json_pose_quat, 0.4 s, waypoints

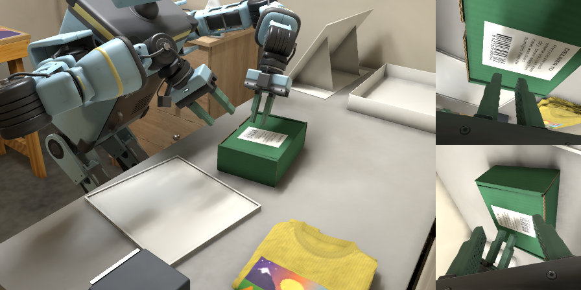R 475 -198 167, 59 34 -73, -78 2 -63, 60. L 538 -95 125, -1 -50 -87, 100 -1 0, 19. Base. Camera 859 -1009 591, -37 79 -49, 90 44 3
{"right": {"position": [0.475, -0.198, 0.167], "rotation": [0.350, -0.692, 0.621, -0.114], "gripper": 0.060}, "left": {"position": [0.538, -0.095, 0.125], "rotation": [0.180, 0.686, 0.681, -0.185], "gripper": 0.019}, "base": [0.000, 0.000, 0.000]}

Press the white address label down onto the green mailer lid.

{"right": {"position": [0.475, -0.235, 0.180], "rotation": [0.339, -0.694, 0.627, -0.103]}, "left": {"position": [0.526, -0.094, 0.095], "rotation": [0.161, 0.683, 0.684, -0.202]}}
